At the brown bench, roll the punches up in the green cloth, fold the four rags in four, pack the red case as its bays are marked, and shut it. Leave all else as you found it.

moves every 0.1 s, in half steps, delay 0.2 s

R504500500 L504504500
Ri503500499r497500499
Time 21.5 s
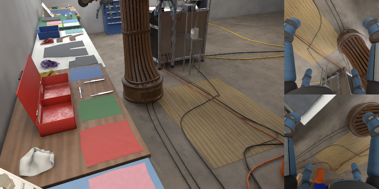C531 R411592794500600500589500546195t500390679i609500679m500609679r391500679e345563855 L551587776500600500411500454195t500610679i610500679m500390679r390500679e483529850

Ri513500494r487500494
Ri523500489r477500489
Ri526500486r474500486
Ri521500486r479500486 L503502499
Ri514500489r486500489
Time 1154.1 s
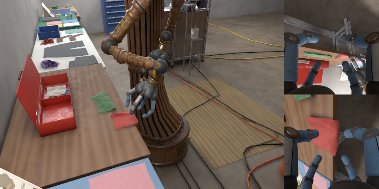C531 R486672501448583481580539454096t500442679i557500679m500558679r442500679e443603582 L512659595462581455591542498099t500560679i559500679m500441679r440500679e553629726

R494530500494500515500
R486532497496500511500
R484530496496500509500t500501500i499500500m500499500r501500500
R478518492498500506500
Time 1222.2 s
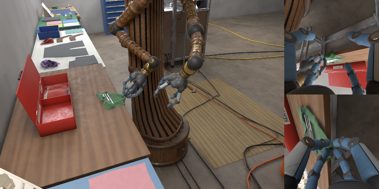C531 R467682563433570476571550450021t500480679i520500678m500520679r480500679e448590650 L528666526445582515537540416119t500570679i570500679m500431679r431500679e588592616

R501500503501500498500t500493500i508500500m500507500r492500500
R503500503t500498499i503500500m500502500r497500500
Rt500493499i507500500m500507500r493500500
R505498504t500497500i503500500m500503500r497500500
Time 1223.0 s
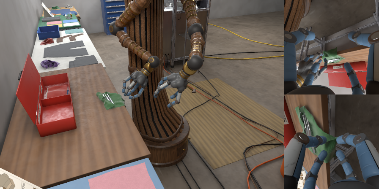C531 R469681564435572476572549451045t500467679i532500678m500532679r468500679e449590650 L528666526445582515537540416119t500570679i570500679m500431679r431500679e588592616

R500464483502500494500t500493500i508500500m500508500r492500500
R478454462503500493500t500497500i504500500m500504500r496500500
R468448454504500491500t500492500i508500500m500508500r492500500
R466450455504500489500t500497500i503500500m500504500r497500500e496492505
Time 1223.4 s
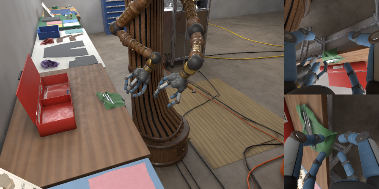C531 R473675563438575477574547452058t500461678i539500678m500539679r461500679e449590650 L528666526445582515537540416119t500570679i570500679m500431679r431500679e588592616

R459464468506500483500t500493500i508500500m500508500r493500500e496482518
R454478481507500477500t500497500i504500500m500504500r496500500
R452484486508500473500t500494500i507500500m500506500r493500500
R452484486509500471500t500497500i503500500m500503500r497500500
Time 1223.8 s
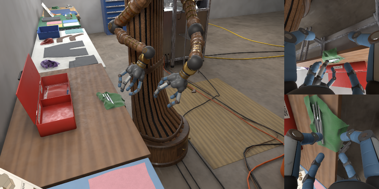C531 R465666553446582481578541454072t500454679i546500678m500546679r454500679e447587651 L528666526445582515537540416119t500570679i570500679m500431679r431500679e588592616

R451484484509500471500t500495500i504500500m500504500r496500500
R452486484509500471500i503500500m500504500r497500500e487480501 L499498502
R452486484511500472500t500497500i503500500r497500500e492490499
R458486486509500476500r498500500e496500494
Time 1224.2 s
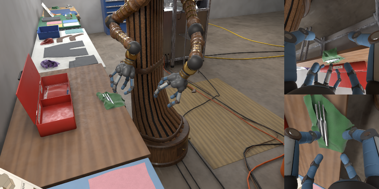C531 R455663550464592487586527456083t500448679i551500679m500551679r449500679e441578653 L528666526445582515537540416119t500570679i570500679m500431679r431500679e588592616

R477490493503500486500e500502496
R494496500500500496500e501504498
Re499502497
hold
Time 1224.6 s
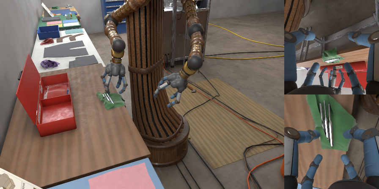C531 R447661547480598493589515457089t500445679i554500679m500554679r446500679e440577653 L528666526445582515537540416119t500570679i570500679m500431679r431500679e588592617

R501500503500502500500t500502500i498500500m500498500r502500500
R502502505503516503500i496500499m500495499r505500499
R502504507504528508500i498500500m500498500r502500500e521544484
R502504507503534510500i499500500m500499500r501500500e538560484
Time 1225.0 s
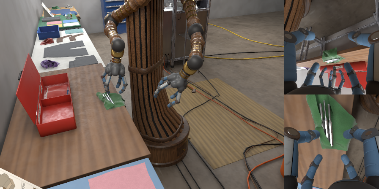C531 R448661547481598493589515457089t500445679i554500679m500555679r446500679e440577653 L528666526445582515537540416119t500570679i570500679m500431679r431500679e588592617

R504504508504534508500t500504499i495500499m500495499r505500499
R504502508504534508500t500502500i498500500m500498500r502500500
R502504507505534508500t500504501i496500501m500496501r504500501
R500504506505534508500t500503501i497500501m500497501r503500501
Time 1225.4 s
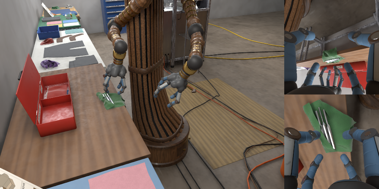C531 R448662548475597500576520438083t500448678i551500678m500551678r449500678e447588651 L528666526445582515537540416119t500570679i570500679m500431679r431500679e588592616

R500504506504534508500t500504500i496500500m500496500r504500500
R502502507504534508500t500505500i495500500m500495500r505500500
R502502507505534508500t500505500i495500500m500495500r505500500e512532468
R502504507505534508500t500505500i495500500m500495500r505500500
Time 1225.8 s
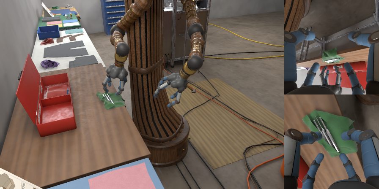C531 R448663550471595510556526421074t500453679i547500679m500547679r454500679e452596645 L528666526445582515537540416119t500570679i570500679m500431679r431500679e588592616

R502504507504532508500t500505500i495500500m500495500r505500500e516528470
R500504506504532508500t500505500i495500500m500495500r505500500e499516470
R499504508504534508500t500503499i496500499m500496499r504500499e463488463
R500504506504534508500t500506498i492500497m500491497r509500497e435464457
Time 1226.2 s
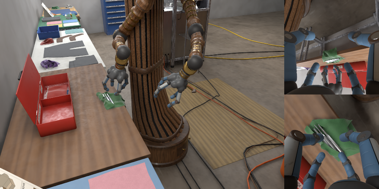C531 R448664551469593521532531411062t500459679i541500679m500541679r459500679e456603640 L528666526445582515537540416119t500570679i570500679m500431679r431500679e588592617

R499504508504534508500t500505500i496500500m500495500r505500500e428454454
R500504506504534508500t500503501e436458455
R500502506504534508500t500502501i499500501m500498501r502500501e448464455
R500500506504534508500t500504501i497500501m500496501r503500501e460470459
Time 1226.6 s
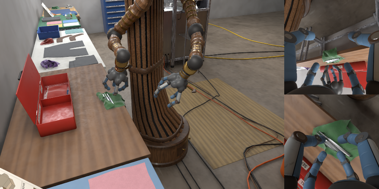C531 R448665553470590532506535406048t500466678i534500677m500533677r467500677e444597632 L528666526445582515537540416119t500570679i570500679m500431679r431500679e588592617

R499502508504534506500t500505500i496500500m500496500r504500500e468476465
R499504508502534505500t500505500i496500500m500495500r505500500e475482469
R500504506502534507500t500505500i495500500m500495500r505500500e480486473
R500502506504534508500t500504500i496500500m500496500r504500500e484488475
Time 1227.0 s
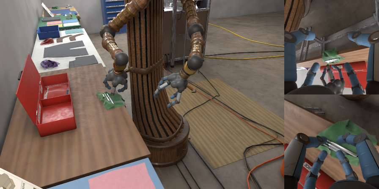C531 R448666554474587542480537409041t500470679i532500679m500530679r469500679e435590623 L528666526445582515537540416119t500570679i570500679m500431679r431500679e588592617

R497506507504530506500t500505500i493500500m500495500r505500500e489492479
R498516506501516503500t500505500i495500500m500495500r505500500e496498488
R500524506t500505500i493500500m500492500r508500500e501504496
R499528508t500506500m500494500r506500500e503506497
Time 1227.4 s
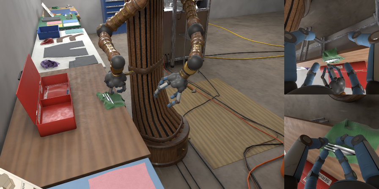C531 R448667555481585549456538418030t500476679i527500679m500525679r475500679e432588619 L528666526445582515537540416119t500570679i570500679m500431679r431500679e588592617

R500530506500500500500t500506500i495500500m500494500r506500500e506508496
R500530506t500506500i495500500m500494500r506500500e506508496
R498528506t500506500i495500500m500494500r506500500
R499520504t500506499i494500499m500494499r506500499
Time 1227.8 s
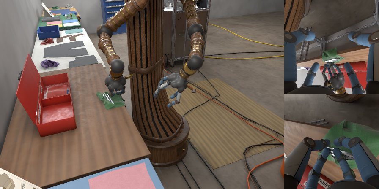C531 R448673556482585550454538419016t500483679i520500679m500518679r482500679e432589618 L528666526445582515537540416119t500570679i570500679m500431679r431500679e588592617

R499512504t500506499i494500499m500493499r507500499
R499510504t500506500i495500500m500494500r506500500
R500510504i495500500m500494499r507500499
R500510504i493500499
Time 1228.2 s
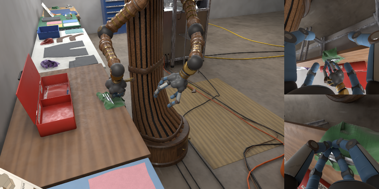C531 R448678557482584550454538419003t500489679i514500679m500512680r487500680e433590618 L528666526445582515537540416119t500570679i570500679m500431679r431500679e588592617

R499508502t500505498i492500498m499494498r507499498
R499504502t500508499i490500500m499490499r511499498
Ri490500500
Rt500510497i490501497r511500496
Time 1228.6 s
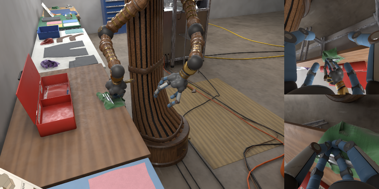C531 R448680557482585550454538419001t500490681i512500681m500511681r488500682e434590618 L528666526445582515537540416119t500570679i570500679m500431679r431500679e588592617

Rt500513494i487501493m501487494r516500493
Rt500517492i482501491m501481491r521501490
Rt500519491i480501490m501479490r524501489
R501504509
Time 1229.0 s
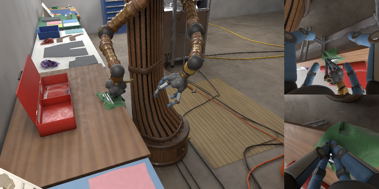C531 R448680557481585550454538419001t500489684i509499683m499509683r488499685e433590618 L528666526445582515537540416119t500570679i570500679m500431679r431500679e588592617

R503504514r523501489
R503504520
R502504522t500518491
R503504520
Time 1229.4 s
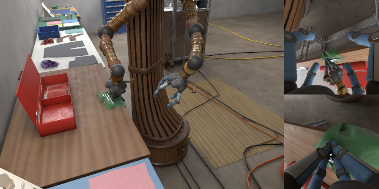C531 R448680558481585550454537419000t500490684i509500683m499509683r489499684e434590619 L528666526445582515537540416119t500570679i570500679m500431679r431500679e588592617

R501504520
R500504522
R500504522
R503504520
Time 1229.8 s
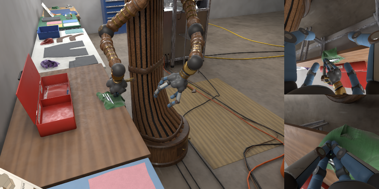C531 R449680561481585550455537419000t500490684i509500683m499509683r489499684e434589622 L528666526445582515537540416119t500570679i570500679m500431679r431500679e588592617

R503504520
R503504520
R504504518
R504504517
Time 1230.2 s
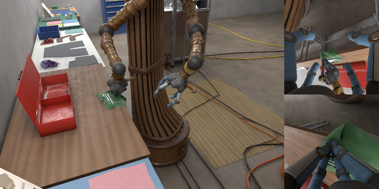C531 R449680565481585550454537419000t500490684i509500683m499509683r489499684e434588625 L528666526445582515537540416119t500570679i570500679m500431679r431500679e588592617

R506504517
R506504519
R506504519
R506504519
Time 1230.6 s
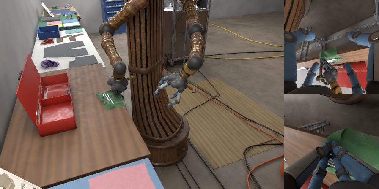C531 R450680567481585550454537419000t500490684i509500683m499509683r489499684e434588627 L528666526445582515537540416119t500570679i570500679m500431679r431500679e588592617

R506504519
R504504517
R504504517
R508506518
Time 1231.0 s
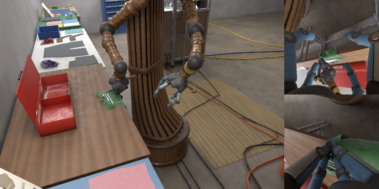C531 R451680570481585550454537419000t500490684i509500683m498509683r488499684e435587630 L528666526445582515537540416119t500570679i570500679m500431679r431500679e588592617

R510506519
R512508519m502480490
R512510519e500498504
R510508519e500498504
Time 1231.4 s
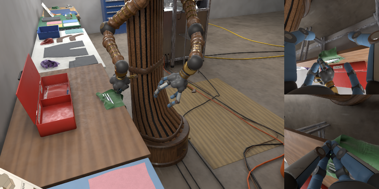C531 R452680573481585550454537419000t500489684i509500683m498508683r488499684e435587632 L528666526445582515537540416119t500570679i570500679m500431679r431500679e588592617

R511504517e502500507
R514496514e502500507
R517486511
R520482510
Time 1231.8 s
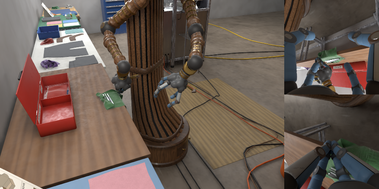C531 R455682577481585550455538419000t500490684i509500683m499509683r489499684e436586634 L528666526445582515537540416119t500570679i570500679m500431679r431500679e588592616

R518480509
R509466493t500514493i489500495m501484492r519501491
R499448474t500507496i489501494m501490494r513501493
R492438463t500499497i503502498m500502497r501500496
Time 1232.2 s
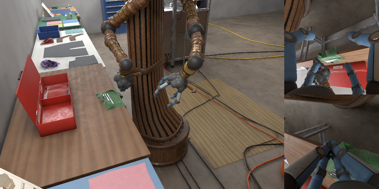C531 R459678578481585550455537419000t500490684i509500683m499509683r489499684e436586636 L528666526445582515537540416119t500570679i570500679m500431679r431500679e588592617

R491438462t500499493i508502496m500508497r501500492e481494465
R495458474t500495494i513502496m499514498r487500497e481492470
R497482490t500488499i515501497m499515498r483500499e491496484
Rt500486501i511500499m500510498r487500499e498500493
